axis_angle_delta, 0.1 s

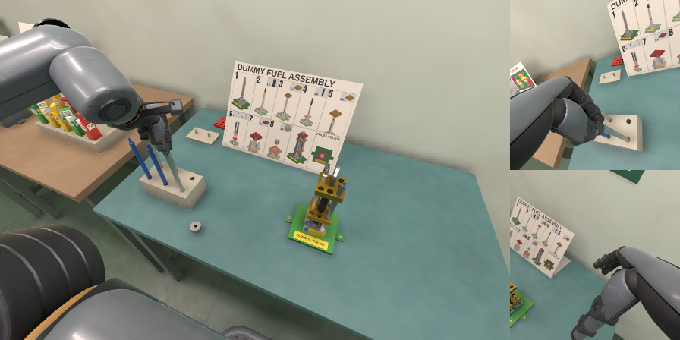R 502 -257 430, -5 26 -97, 99 17 0, 96, tips 17 -13 122, 29 106 123, 6 107 125, -18 107 121. L 396 365 231, 1 -1 -100, -83 -56 0, 0, tips 17 -37 123, 24 -50 124, 6 -57 125, -13 -40 61. Base. Head 22 47. Camera 123 30 563, 63 26 -74, 38 -93 0

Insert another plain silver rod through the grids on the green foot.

right position: 0.0 0.0 0.0; thumb: 0.0 0.0 0.0
left position: 0.2 -0.8 3.8; rotation: 0.03 -0.01 1.00 1.0; thumb: 0.2 -1.3 -0.5; index: 0.0 0.4 -0.2; middle: 0.0 0.9 -0.4; ring: 0.0 0.0 -0.2
base: 0.0 0.0 0.0
head: -0.1 0.0
